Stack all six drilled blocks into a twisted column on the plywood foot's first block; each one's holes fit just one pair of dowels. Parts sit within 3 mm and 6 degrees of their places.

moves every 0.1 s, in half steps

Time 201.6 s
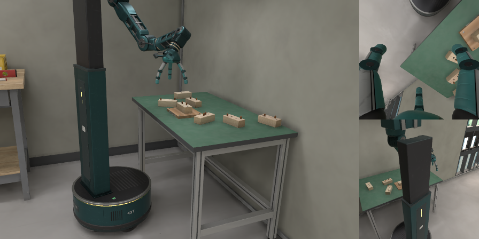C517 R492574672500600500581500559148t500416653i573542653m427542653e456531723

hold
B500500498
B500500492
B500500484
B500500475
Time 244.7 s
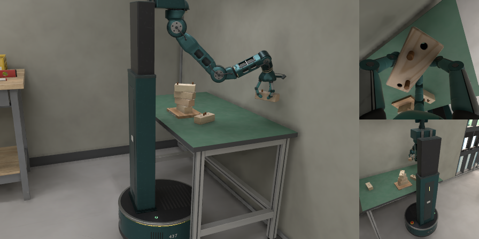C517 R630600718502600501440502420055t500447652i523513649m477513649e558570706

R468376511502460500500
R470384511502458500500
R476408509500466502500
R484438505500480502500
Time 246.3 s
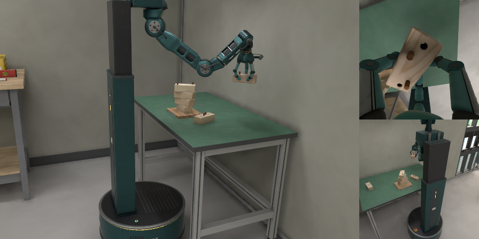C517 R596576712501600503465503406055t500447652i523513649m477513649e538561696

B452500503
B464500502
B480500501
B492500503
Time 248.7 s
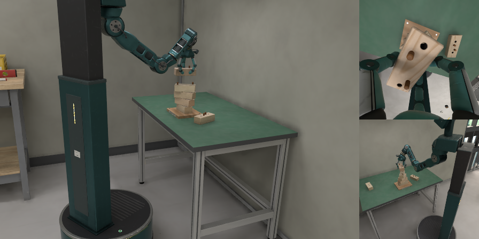C517 R513577759499600503523503403055t500447652i523513649m477513649e473561714

R503494502504502498500
R511494506507504498500
R507514498503504500500
R500536487497500500500
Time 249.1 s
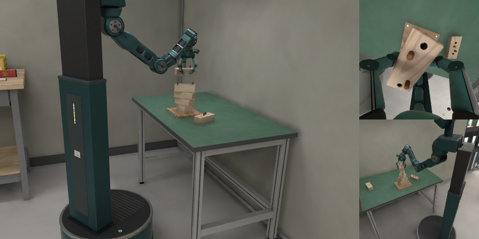C517 R514578759500600505521505402055t500447652i523513649m477513649e473561713

R496544485494498501500
R497534490
R498522499
R500512500
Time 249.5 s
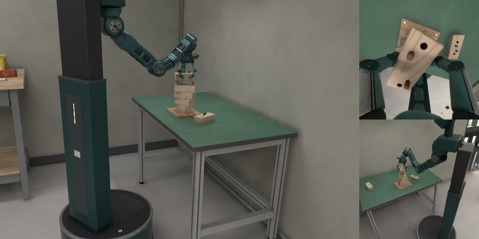C517 R514585758500600503522503402055t500447652i523513649m477513649e471565711

hold
hold
hold
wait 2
R500504500
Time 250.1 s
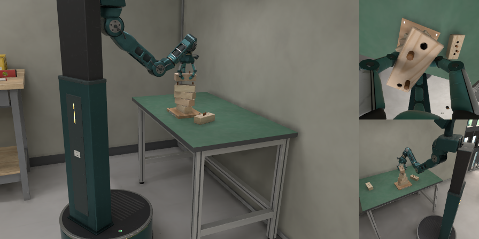C517 R514585758500600503522503402055t500447652i523513649m477513649e471565711

R500508500
R498510499
R500508500503500500500
R500506500
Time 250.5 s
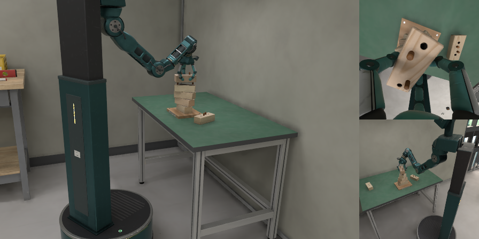C517 R514587758500600504522504402055t500447652i523513649m477513649e470566711

R500504500
R498504499
R498506499
R500508500
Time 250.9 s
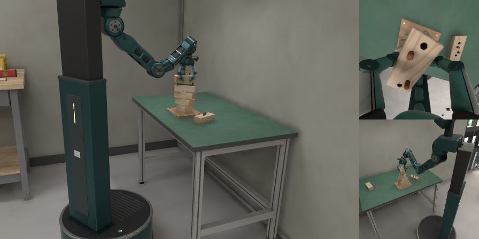C517 R514588758500600504522504402055t500447652i523513649m477513649e470567710

R500512500
R500512500
R500510500
R498508499500498500500
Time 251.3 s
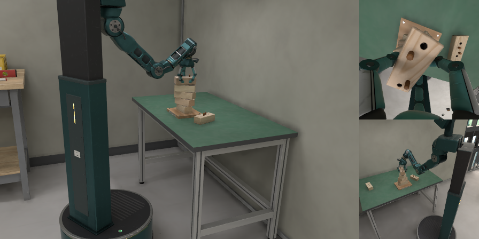C517 R514591758500600504522504402055t500447652i523513649m477513649e469568710

R498508499
hold
R500502500
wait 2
Rt500516498i491495496m509495496
R500500500t500501500i499500500m501500500
R500498500t500499500i501500500m499500500
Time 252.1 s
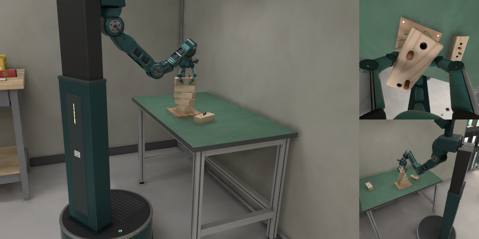C517 R514592757500600504522504403057t500445652i523514649m476514649e469568710

R500492500t500499500i502501500m498501500
R502470501t500499500i502501500m498501500
R510444500500502500500t500499500i502501500m498501500
R533430500500506500500t500493500i514508502m486508502
